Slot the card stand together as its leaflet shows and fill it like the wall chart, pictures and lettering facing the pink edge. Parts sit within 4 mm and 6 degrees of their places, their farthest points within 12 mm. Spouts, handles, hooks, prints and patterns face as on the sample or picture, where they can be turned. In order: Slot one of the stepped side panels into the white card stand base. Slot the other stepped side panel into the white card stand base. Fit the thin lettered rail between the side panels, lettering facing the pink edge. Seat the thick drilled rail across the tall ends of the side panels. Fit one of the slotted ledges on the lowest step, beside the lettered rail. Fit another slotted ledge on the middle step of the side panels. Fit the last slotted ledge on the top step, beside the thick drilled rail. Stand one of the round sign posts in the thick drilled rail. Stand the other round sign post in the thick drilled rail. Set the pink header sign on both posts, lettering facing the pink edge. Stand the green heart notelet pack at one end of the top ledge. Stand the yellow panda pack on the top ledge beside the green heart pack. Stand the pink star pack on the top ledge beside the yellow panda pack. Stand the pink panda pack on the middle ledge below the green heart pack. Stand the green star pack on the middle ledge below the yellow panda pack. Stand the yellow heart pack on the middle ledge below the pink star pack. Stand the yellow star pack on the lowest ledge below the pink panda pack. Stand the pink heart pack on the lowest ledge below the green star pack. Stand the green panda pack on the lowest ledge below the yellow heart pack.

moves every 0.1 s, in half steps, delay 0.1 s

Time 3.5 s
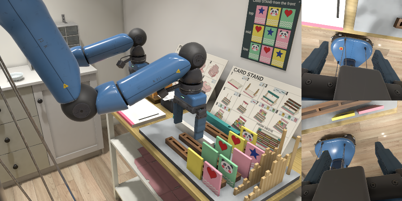C526 R528611419500600500549500413094e455576397 L487618508500600500549500413094e410573491

hold
B501501501
B505503503
B510506506
B515509509
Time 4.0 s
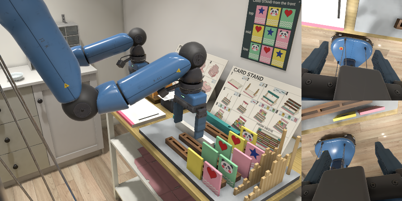C526 R528611420500600500550500413094e455576398 L487618509500600500549500413094e410573492

B520511512
B524514514
B527516516
B529517518
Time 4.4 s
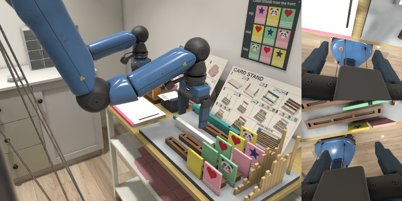C526 R534611436500600500553500415094e461576409 L489618523500600500553500415094e413573501

B531518519
B532519520
B532520520
B532520520
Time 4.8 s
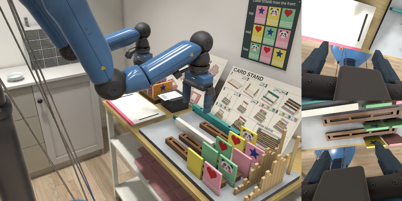C526 R541611456500600500557500418094e470576428 L491618541500600500557500418094e416573517

B532519520
B530518519
B527516517
L499498497 B524514515
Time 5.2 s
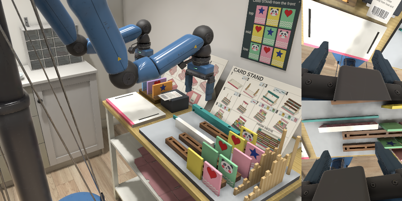C526 R547611484500600500563500422094e477576448 L492618565500600500563500422094e418573534

B521512513
B517510511
B513508508
B508505505
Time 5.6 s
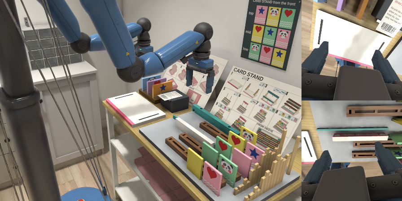C526 R550611498500600500565500424094e482576462 L492618577500600500565500424094e419573545

hold
hold
hold
R499504497 L499502497
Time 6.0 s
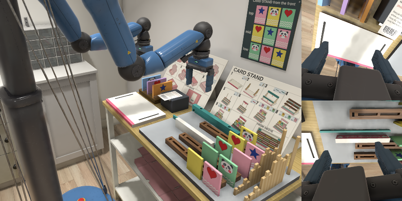C526 R550611501500600500566500425094e483576465 L491618580500600500566500425094e420573547

R500516500e500518500 L500518500e500518500
R501534503e500536500 L501534503e500536500
R501546503e500544500 L501546503e500544500
R501548503e498542499 L501548503e500542500
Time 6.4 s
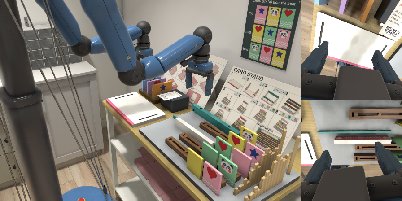C526 R550617501500600500566500425094e483580464 L491623579500600500566500425094e419577547

R498546499e498540499 L498548499e498540499
R499540497e500540500 L499540497e500540500
R499526497e503540502 L499526497e502540501
hold
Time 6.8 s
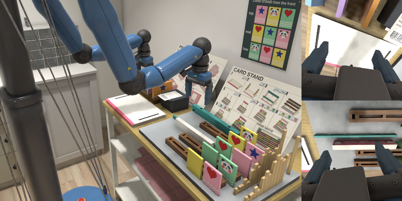C526 R550627501500600500566500425094e483589464 L491634579500600500566500425094e419586547

hold
hold
hold
hold
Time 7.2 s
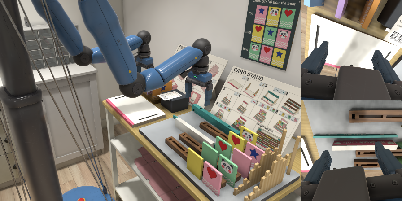C526 R550627501500600500566500425094e483592465 L491634579500600500566500425094e420589547

E498498
E485488
E468475
E461469
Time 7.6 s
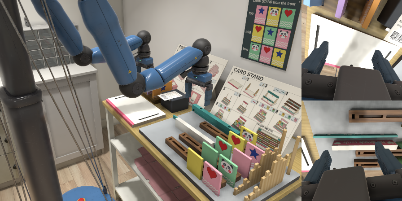C526 R550627501500600500566500425094e483592465 L491634579500600500566500425094e420589547

E470477
hold
R500500500
hold
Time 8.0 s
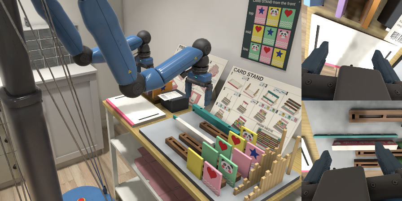C526 R550627501500600500566500425094e483592465 L491634579500600500566500425094e420589547

hold
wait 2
R502490496502500495500 L493486506
R508478488505500489500 L486476516501502498500
R522474466507500485500 L473476531501512494500
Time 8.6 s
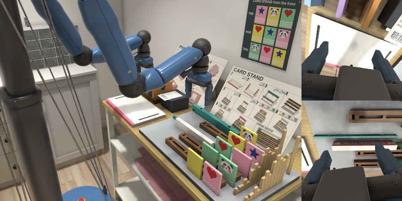C526 R551627501501600501566500425094e482592464 L491633580500600500566500425094e419589547

R535474443506502483469 L460480544501520487500
R544478423503504488500 L457486546503526484500
R548484410500504496460 L456494544506528483500
R550492404496506498460 L457498542507530484500
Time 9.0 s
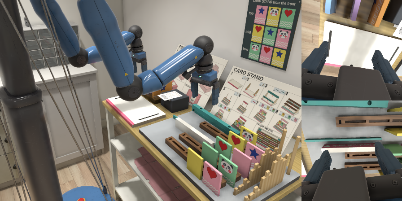C526 R558621489512599505565496424090e481593460 L483628588509600501555496416094e412591548

R550498404495508502460 L457498542507530484500
R550500404496508505464 L453500540508528482500
R550500404497508503500 L452502538510528483500
R548498403498510505500 L449502534512530483500
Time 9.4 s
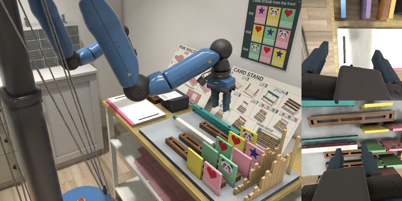C526 R569620468511599502561495421032e489591455 L473628598523597502534494406094e402594546

R548500403497510507500 L448502531512530483500
R548502403499508508500 L447502529512528483500
R547504405500508509500 L448502527515528482500
R549506406499508508500 L447502524515526482500
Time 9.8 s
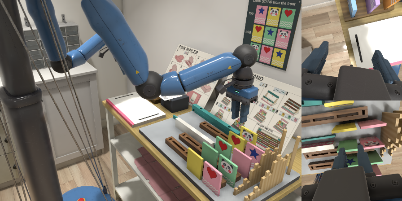C526 R580620446505600500555497417025e500585449 L462629605536593504511500401094e393596542

R548510408499506506500 L444502523516526483500
R541516420 L442504517516526483500
R534522434 L441502515518526484500
R522524457498500499500 L440502512518526484500
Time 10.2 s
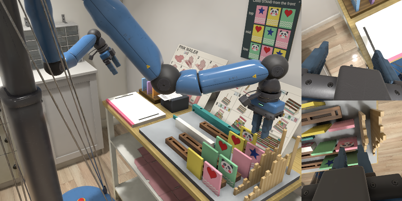C526 R589622428500600501552501414025e512577440 L451629610548587506494510401094e387597536

R512524479 L440502510518526484500
R505514494 L439502508520524485500
R500504500 L439504503522522486500
L441502500523522484500
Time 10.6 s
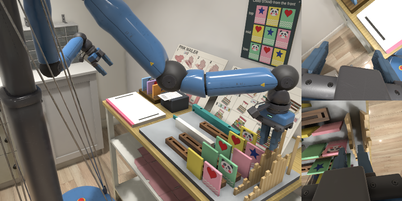C526 R594628419500600500552500414025e516573437 L436629612562578507475528407094e385597531

R500500500 L440502497523522484500
L439502494524522485500
L441502491524522485500
L441504489524520485500
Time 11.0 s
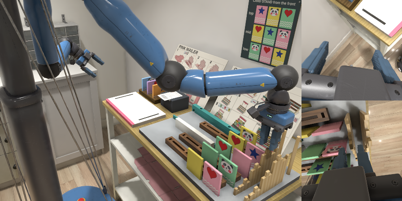C526 R594628419500600500552500415025e515574437 L424630612571570509466545418094e386597527

L440506488526518486500
L440508486526518486500
L442512482524518487500
L443518481520514489500
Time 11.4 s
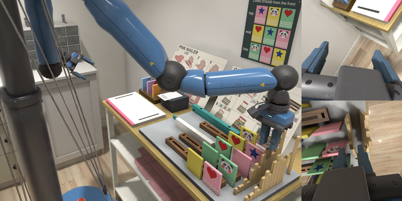C526 R594628419500600500552500415025e516574437 L409631609582557510461567437094e387597527

L447522480517510492500
L465526486
L481526494
L493514497
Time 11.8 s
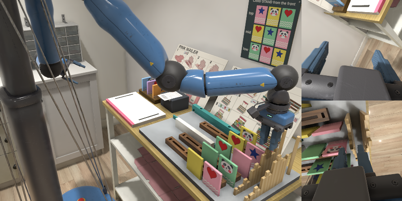C526 R594628419501600500552500415025e515574437 L398636605586550510462577448094e386597530

L498504499500500500500
hold
hold
hold
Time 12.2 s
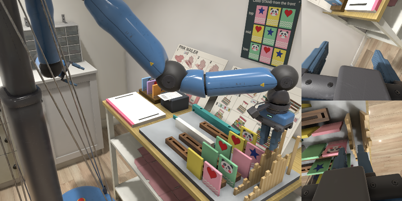C526 R594628419500600500552500415025e515574437 L397638604586550510462577448094e386597530

hold
R499500502
R501498503 L499498502
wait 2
L500500500
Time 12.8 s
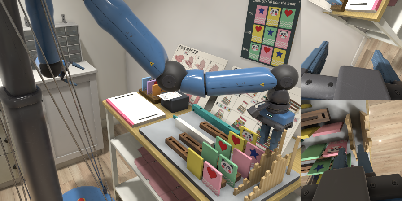C526 R594628420501600500552500415025e516573437 L397638605586550510462576448094e386597530

hold
R498508499
R499520497
R499536497499500502500
R500550500
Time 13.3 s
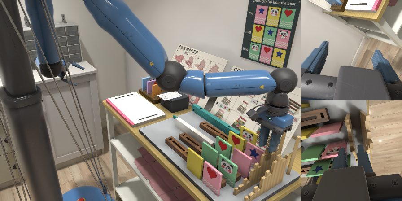C526 R594631419500600500552500414025e515574437 L397638605586550510462576448094e386597530

R500558500
R500558500
R500548500
R500534500
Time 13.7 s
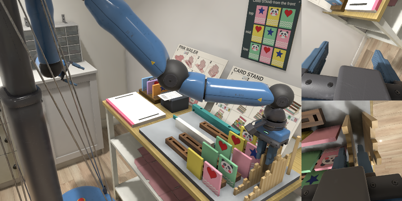C526 R593644419499600500552500415025e517573437 L397638605586550510462576448094e386597530

R500520500
hold
hold
R500500500500500500482
hold
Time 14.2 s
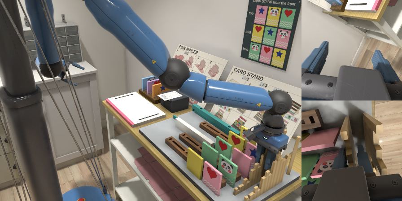C526 R594648419500600500552500415025e518572437 L397638605586550510462576448094e386597530

hold
hold
hold
hold
R498498499
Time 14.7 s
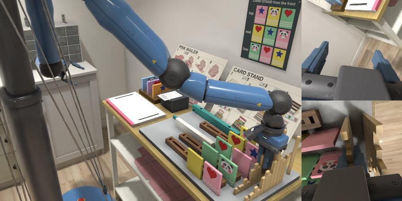C526 R594648419500600500552500415012e518572437 L397638605586550510462576448094e386597530

R498488499
R500474500
R500458500
R499440502
